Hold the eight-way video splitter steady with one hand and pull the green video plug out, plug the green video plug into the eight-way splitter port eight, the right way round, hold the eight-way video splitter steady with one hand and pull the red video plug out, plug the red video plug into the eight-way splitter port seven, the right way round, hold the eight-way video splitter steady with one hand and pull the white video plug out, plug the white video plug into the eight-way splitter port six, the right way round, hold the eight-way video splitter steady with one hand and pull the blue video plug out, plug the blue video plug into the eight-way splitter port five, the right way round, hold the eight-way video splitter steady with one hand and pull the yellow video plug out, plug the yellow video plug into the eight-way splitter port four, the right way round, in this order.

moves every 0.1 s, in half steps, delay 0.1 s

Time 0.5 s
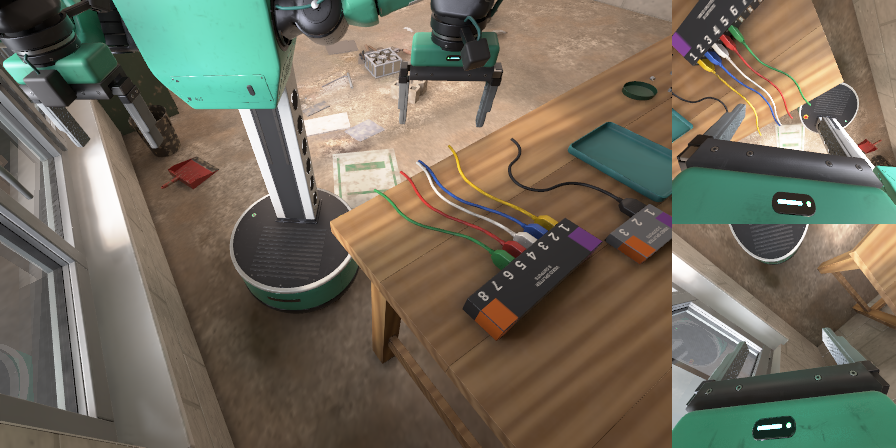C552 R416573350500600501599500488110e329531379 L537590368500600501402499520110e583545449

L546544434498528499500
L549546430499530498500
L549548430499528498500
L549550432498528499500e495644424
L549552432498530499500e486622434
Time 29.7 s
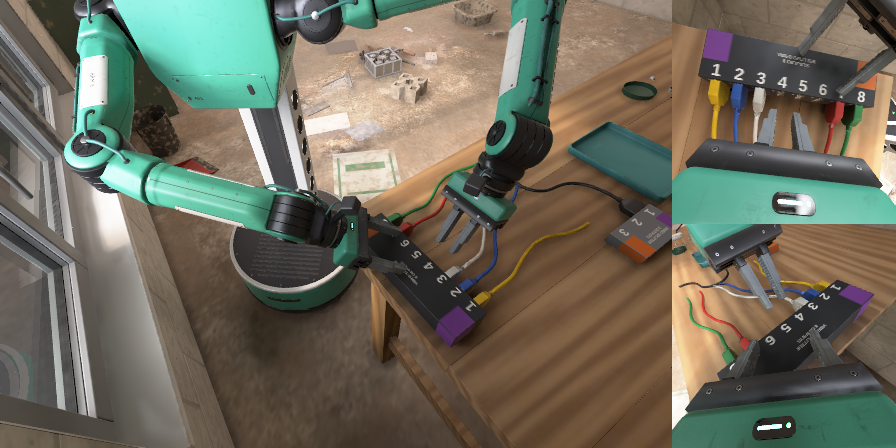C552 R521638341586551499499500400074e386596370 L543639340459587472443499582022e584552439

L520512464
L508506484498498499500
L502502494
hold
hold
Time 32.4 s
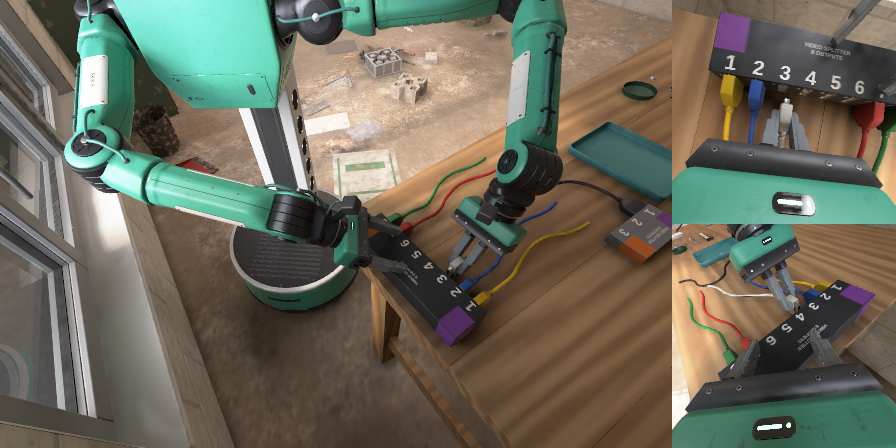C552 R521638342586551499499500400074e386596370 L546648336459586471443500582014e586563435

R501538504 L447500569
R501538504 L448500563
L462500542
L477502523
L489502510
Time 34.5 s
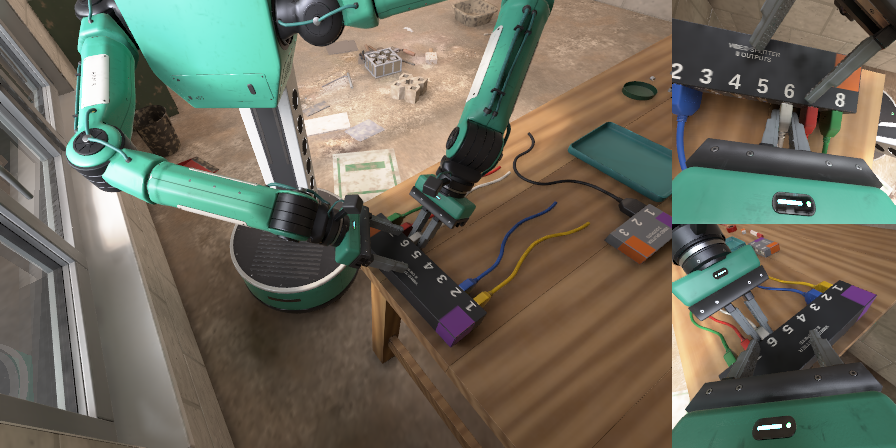C552 R521638342586551499499500400074e387596370 L529647351459587472443500582014e584549437

R498538501
L495500497
L493500494
L489500493
L486500490
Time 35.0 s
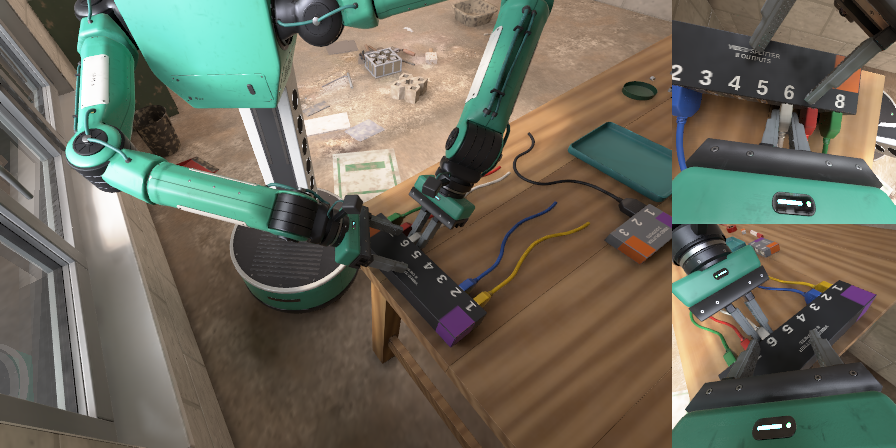C552 R522638342586551499499500400074e387596370 L529647351459587472443500582014e583549437

hold
R496538501 L486502490
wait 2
R494538498 L491502494
R491538496 L497500497
L498500499
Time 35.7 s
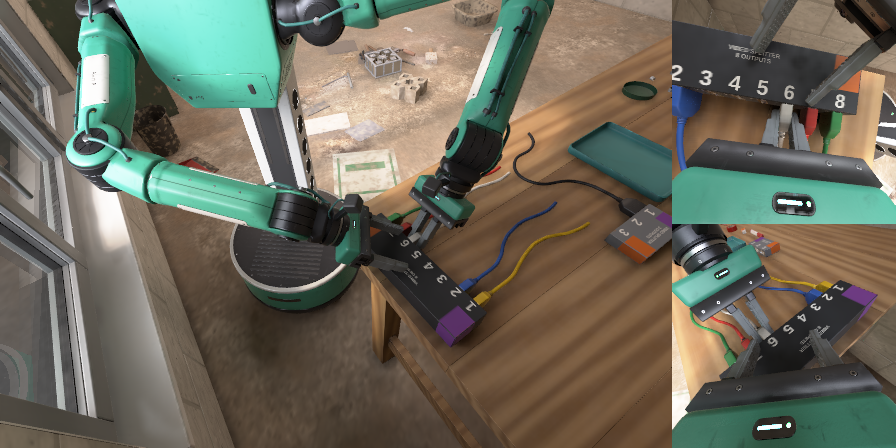C552 R521638342586551499499500400074e386596370 L529647351459587472443500582014e584550437

R494538498 L500500500
hold
R496538501 L499500498
R498538501 L500500500
hold
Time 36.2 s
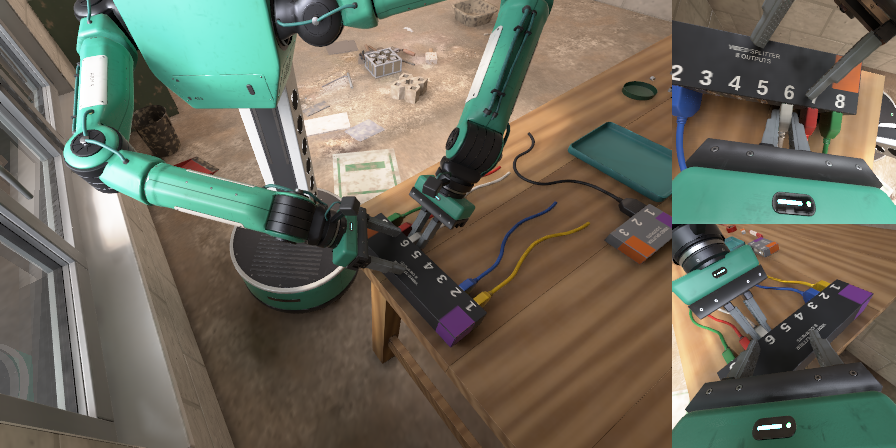C552 R520638341586551499499500400074e386596370 L529647351459587472443500582014e583549437

L498500499
hold
hold
L502500501
hold
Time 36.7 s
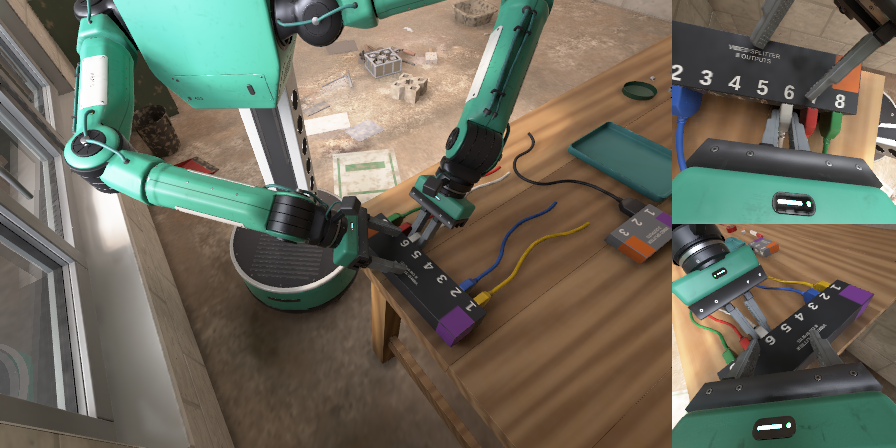C552 R521638341586551499499500400074e386596370 L529648351459586471443500582014e584549437

hold
hold
L502500501500500500510
L502500501500500500508
hold
hold
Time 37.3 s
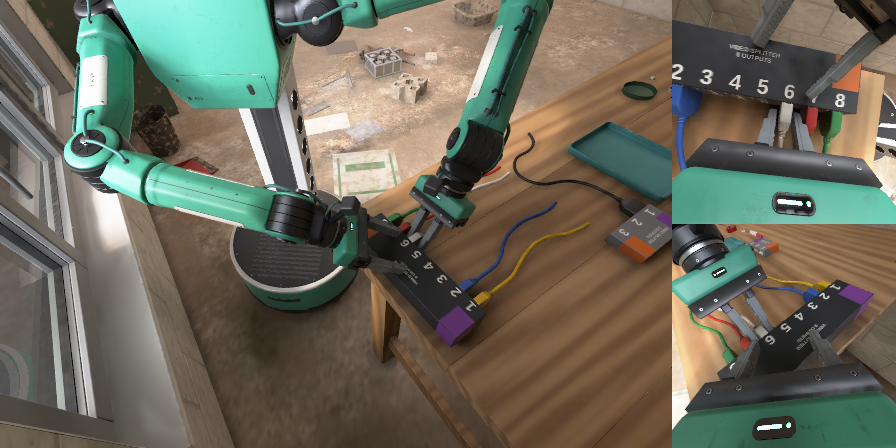C552 R521638341586551499499500400074e386596370 L529647351458586471443500582022e584549437

L502500501
L507488506
R498538501 L512474509
L516466510
L519466507
L529472485e498492508
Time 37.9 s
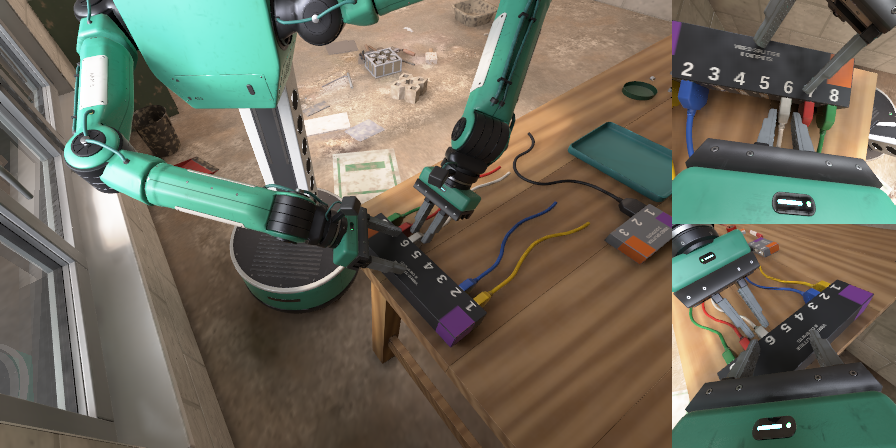C552 R521638341586551499499500400074e386596370 L531643353459586471443500582022e582544440

L540484457e504520491
L551494433
L557500418502498501500
L556502413
R496538501 L548506421
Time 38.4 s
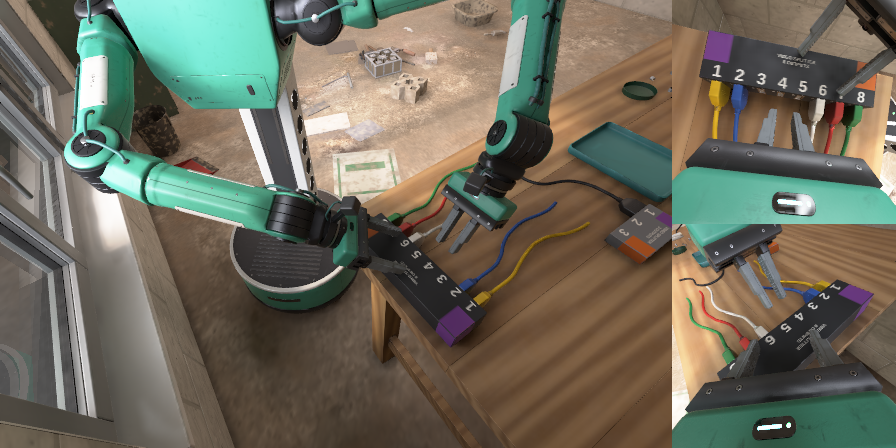C552 R521638341586551499499500400074e386596370 L543639340458586472443499582022e584553438

L534510441
L518512463
L507506483
L502502494
hold
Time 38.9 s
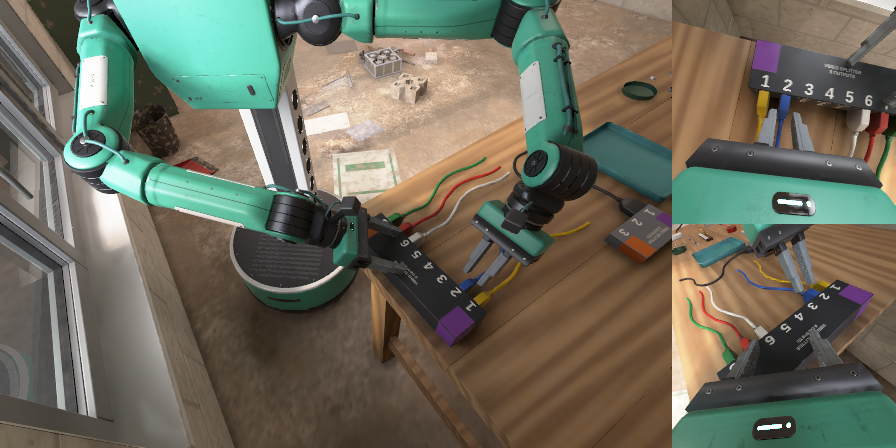C552 R521638341586551499499500400074e386596370 L551641326458586472443499582022e585575432

R498538501
L498502499
L495512497
L489522493
L488526491
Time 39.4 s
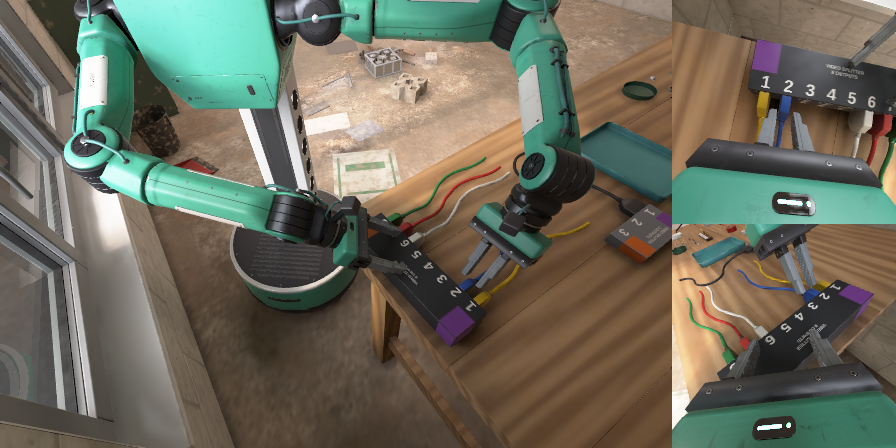C552 R521638341586551499499500400074e386596370 L550642326459587472443499582022e585576431

L488526491
L489522493
L493514496
L497506497
hold
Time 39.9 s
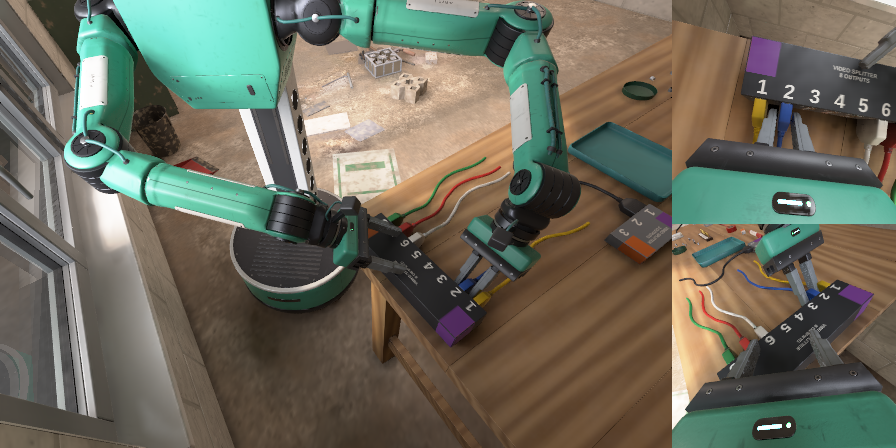C552 R521638341586551499499500400074e386596370 L547648324459587472443499582022e584584430

hold
L500502500500500500478
hold
hold
hold
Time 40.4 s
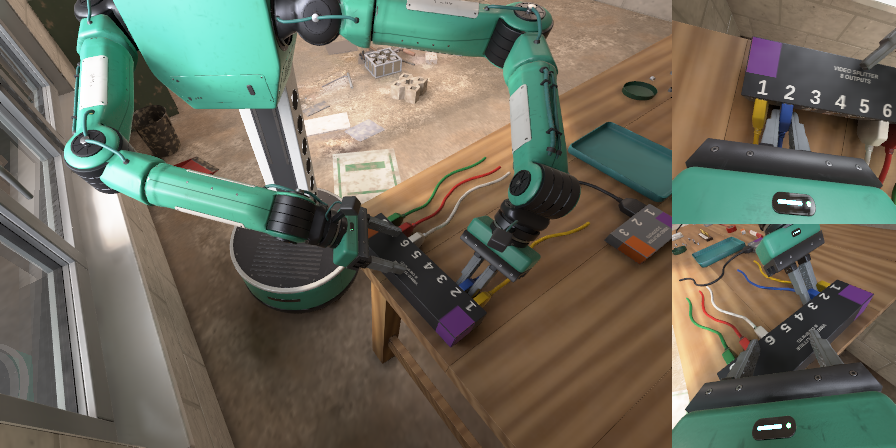C552 R521638341586551499499500400074e386596370 L547648323459586471442499582014e584584429

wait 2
R494538500 L507500506
L514500510
R494538500 L521500514
L524500519
R501538504 L516500527
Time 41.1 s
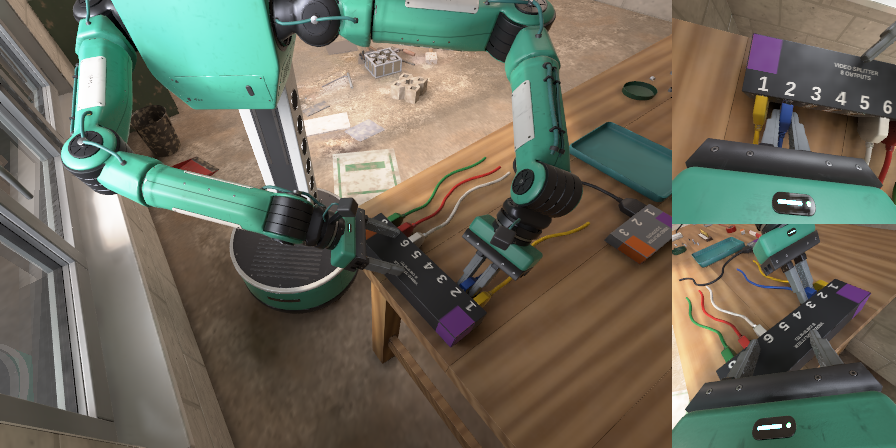C552 R520638341586551499499500400074e385596370 L549648325458586471442499582014e585581430

L494500530
R498538501 L470500544
R499538502 L453500562
R501538504 L449498567
R501538504 L451498562
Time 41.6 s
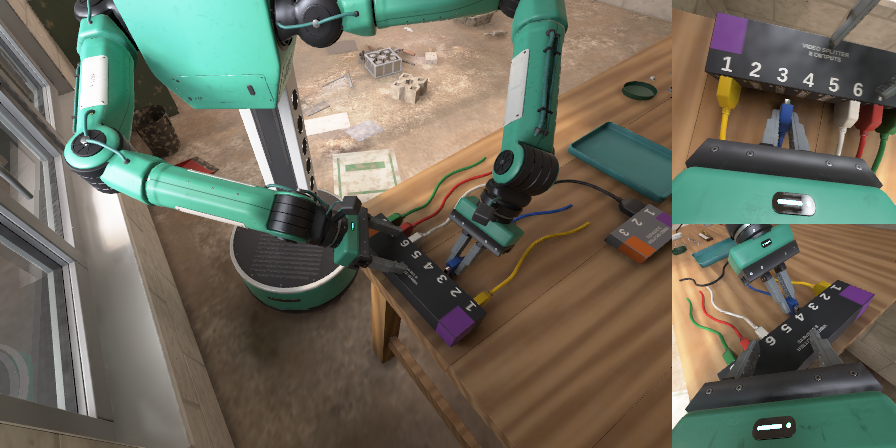C552 R521638342586551499499500400074e386596370 L543648338459587471442500582014e585562434

L464500542
L477502523
L489500510
L496500501
R496538501
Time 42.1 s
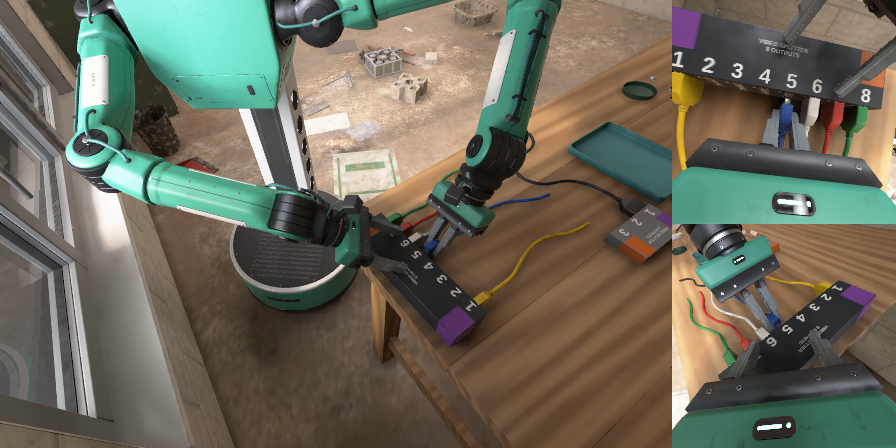C552 R521638342586551499499500400074e387596370 L536648346459587472442499582014e584550436

hold
hold
hold
L497500497
L493500496
L489500493
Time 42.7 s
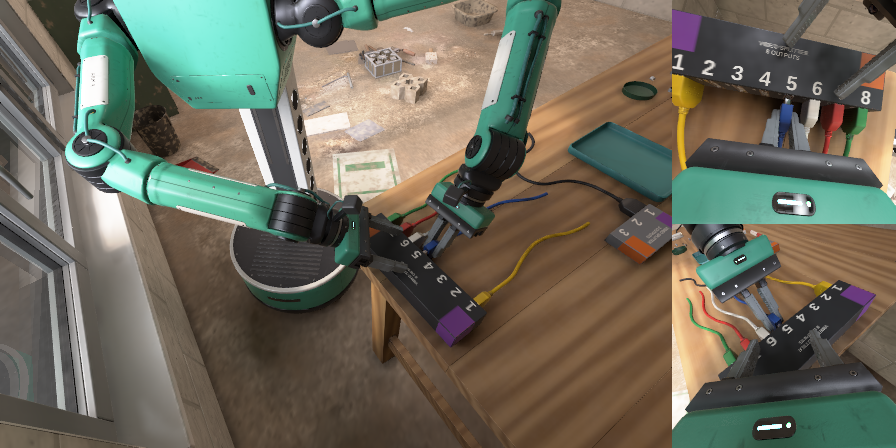C552 R521638342586551499499500400074e387596370 L535648345459587472442499582014e584551436

L488500491
L490500491
L488500491
hold
R496538501
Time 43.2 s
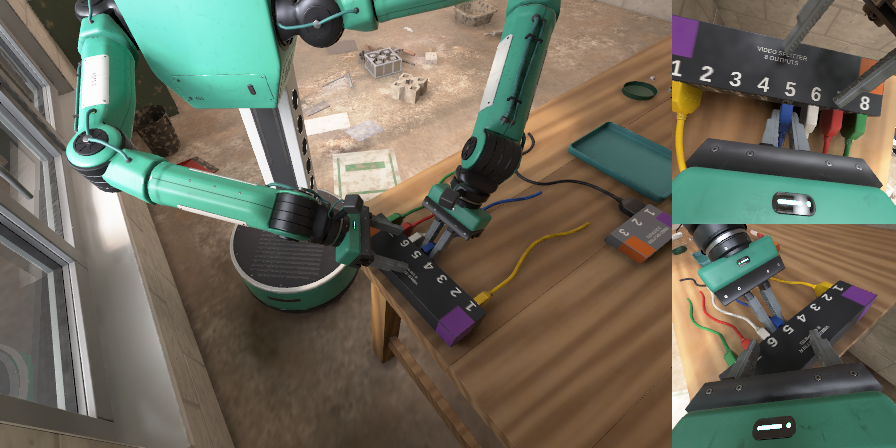C552 R522638342586551499499500400074e387596370 L534648344459587472442499582014e584553435

R494538500
R494538498
R498538499
L486500490
R498538501 L483500487
